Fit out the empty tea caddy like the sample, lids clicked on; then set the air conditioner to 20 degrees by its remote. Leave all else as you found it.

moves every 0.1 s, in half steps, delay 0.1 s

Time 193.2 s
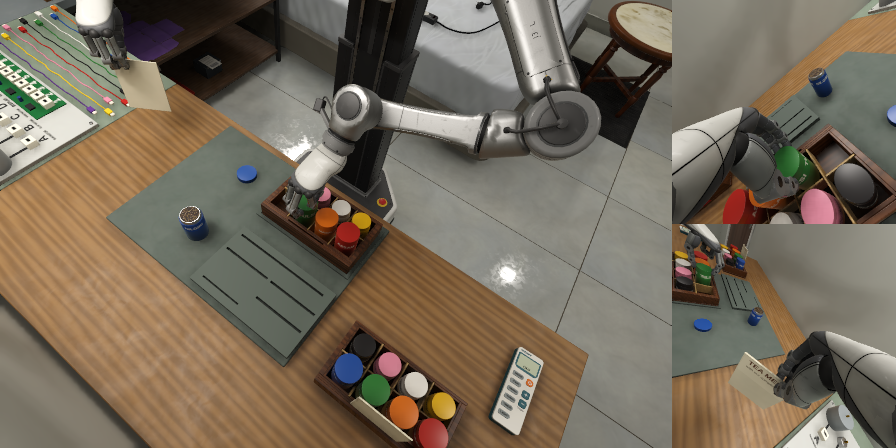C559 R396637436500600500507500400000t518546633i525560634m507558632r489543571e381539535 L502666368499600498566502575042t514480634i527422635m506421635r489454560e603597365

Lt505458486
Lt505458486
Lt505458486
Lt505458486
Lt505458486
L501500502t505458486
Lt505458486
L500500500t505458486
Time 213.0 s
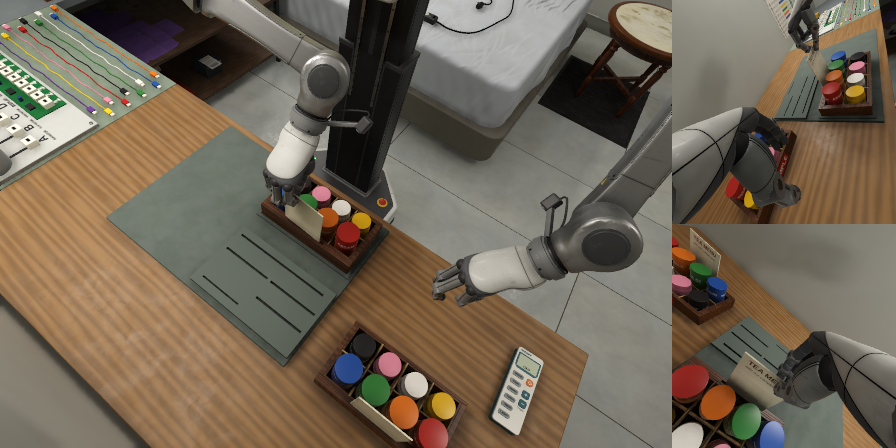C559 R496646359499600509446507416000t518546633i525560634m507558633r489543571e439568425 L573647314500600500599500514064t512489634i526409635m507410635r489457571e623532367

R511500512495494503500
R507500503498494501500
R505500497502496499500
R505500494503500498500
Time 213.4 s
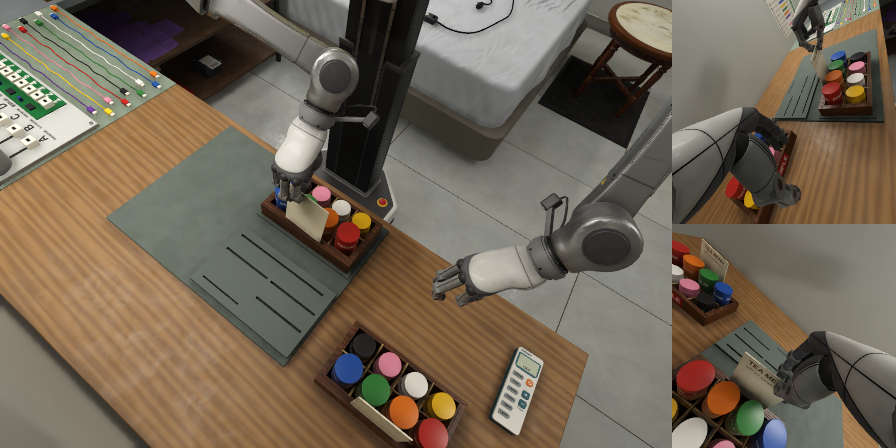C559 R498646360496600506449503414000t518546633i525560634m507558632r489543571e440568424 L573647314500600500599500514064t512489634i526409635m507410635r489457571e623532367

R502498496
R500498500
hold
hold
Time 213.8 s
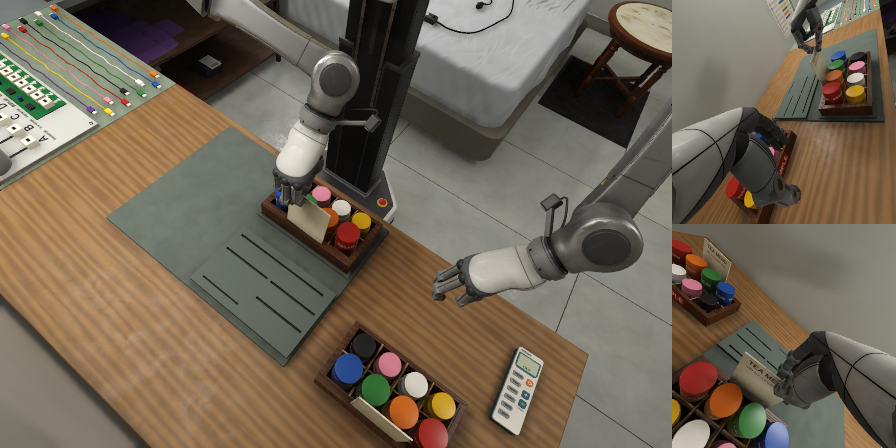C559 R499647359497600507449504414000t518546633i525560634m507558632r489543571e440568424 L573647314500600500599500514064t512489634i526409635m507410635r489457571e623532367

hold
R503498501
R506498501
R506500501499500498500
R501502502
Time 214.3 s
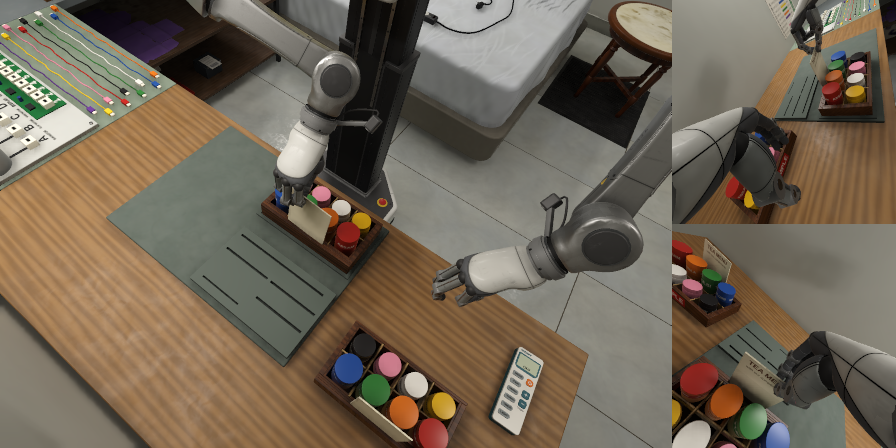C559 R499647359497600507449504414000t518546633i525560634m507558632r489543571e441569424 L573647314500600500599500514064t512489634i526409635m507410635r489457571e623532367

R499504503
R498504504497500499500
R497504507496500498500e497502502
R494506509497500495500e491502504
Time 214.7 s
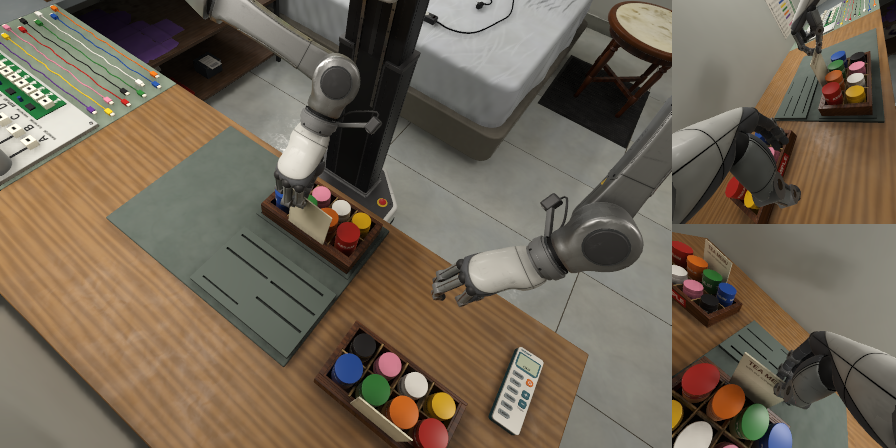C559 R499648359498600506449504414000t518546633i525560634m507558632r489543571e440570424 L573647314500600500599500514064t512489634i526409635m507410635r489457571e623532367

R491506508497500495500
R490508510497500495500
R491506508495500493500
R493506507495500493500
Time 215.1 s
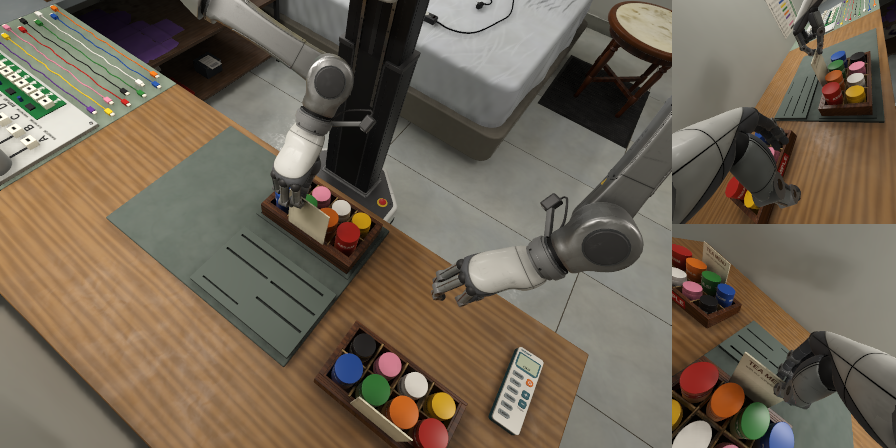C559 R498650360501600503449503414000t518546633i525560634m507558632r489543571e437571426 L573647314500600500599500514064t512489634i526409635m507410635r489457571e623532367

R495508506
R497510507
R499510506
R499510503499500498500
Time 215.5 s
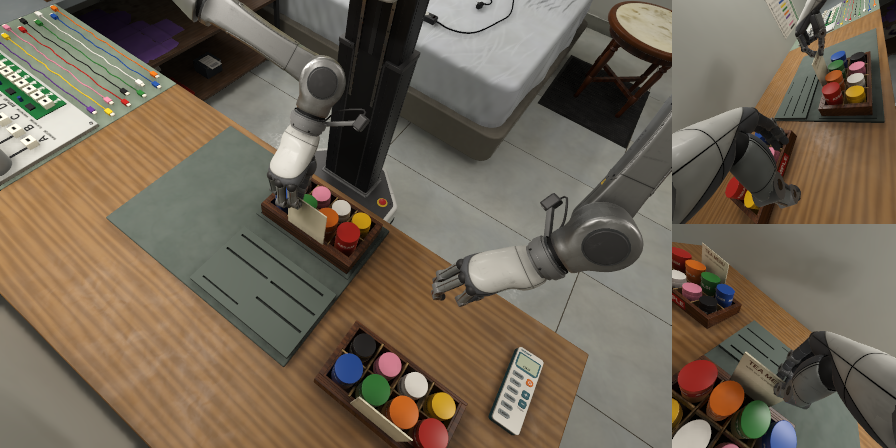C559 R497652361503600502449503414000t518546633i525560634m507558632r489543571e436573427 L573647314500600500599500514064t512489634i526409635m507410635r489457571e623532367

R498510504
R498510504
R498508504
R499510503
